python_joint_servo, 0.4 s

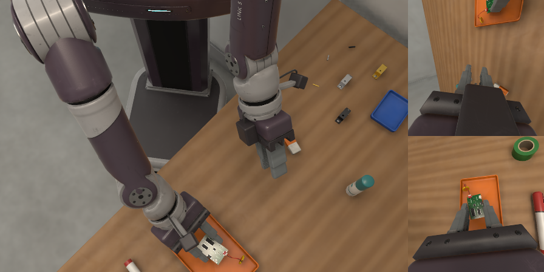R joints -34 67 23 53 93 17 70, 541 214 899, 31 56 -76, 85 -53 -4, 34. L joints 14 -11 73 105 -154 24 87, 391 315 1009, 51 31 -80, -61 -52 -59, 24. Torso joints 820. Camera 595 224 1695, -33 -6 -94, -14 99 -1
right.servo_j([-0.593, 1.177, 0.404, 0.926, 1.619, 0.297, 1.215])
right.gripper.move(0.034)
left.servo_j([0.246, -0.196, 1.274, 1.825, -2.680, 0.420, 1.513])
left.gripper.move(0.024)
torso.move(0.820)

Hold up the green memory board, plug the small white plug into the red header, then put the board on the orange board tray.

right.servo_j([-0.585, 1.192, 0.482, 0.861, 1.693, 0.304, 1.129])
right.gripper.move(0.024)
left.servo_j([0.247, -0.195, 1.274, 1.824, -2.680, 0.420, 1.513])
